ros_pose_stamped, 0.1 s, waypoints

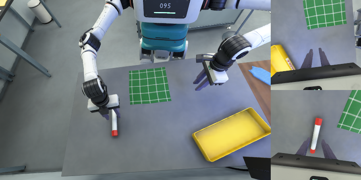R 630 -187 52, 14 5 -99, -36 93 0, 52. L 403 213 99, 3 -14 -99, -96 -27 0, 27. Base. Camera 751 37 694, -41 -20 -89, -22 97 -11
right_pose: {position: {x: 0.6297, y: -0.1870, z: 0.0524}, orientation: {x: -0.181, y: 0.981, z: 0.014, w: 0.075}}
right_gripper: {position: 0.0515}
left_pose: {position: {x: 0.4034, y: 0.2133, z: 0.0991}, orientation: {x: 0.795, y: -0.602, z: 0.057, w: 0.046}}
left_gripper: {position: 0.0273}
base: {forward: 0.0000, left: 0.0000, turn_left: 0.000}

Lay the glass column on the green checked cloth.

right_pose: {position: {x: 0.6291, y: -0.1913, z: 0.0230}, orientation: {x: -0.164, y: 0.984, z: 0.013, w: 0.075}}
right_gripper: {position: 0.0445}
left_pose: {position: {x: 0.4034, y: 0.2132, z: 0.0991}, orientation: {x: 0.794, y: -0.604, z: 0.058, w: 0.050}}
base: {forward: -0.0001, left: 0.0000, turn_left: 0.000}
